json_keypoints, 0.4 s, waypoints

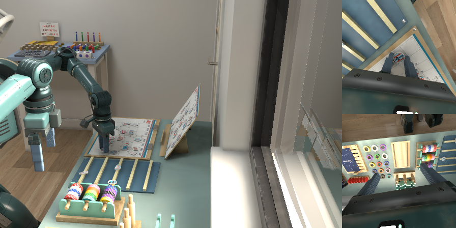R 315 -284 295, 0 0 -100, 0 100 0, 110. L 390 259 12, 0 0 -100, -49 87 0, 30. Base. Camera 576 -1168 795, 5 91 -41, 100 -5 2
{"right": {"points": [315.5, -284.5, 415.4, 315.5, -349.5, 295.4, 315.5, -219.5, 295.4]}, "left": {"points": [390.7, 258.2, 132.2, 378.0, 280.2, 12.3, 402.5, 237.1, 12.1]}, "base": [0.0, 0.0, 0.000]}

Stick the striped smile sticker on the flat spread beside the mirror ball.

{"right": {"points": [315.6, -284.4, 415.4, 315.5, -349.4, 295.4, 315.6, -219.4, 295.4]}, "left": {"points": [390.0, 259.1, 124.1, 374.0, 286.6, 4.0, 405.9, 230.5, 4.2]}, "base": [-0.1, 0.0, 0.000]}
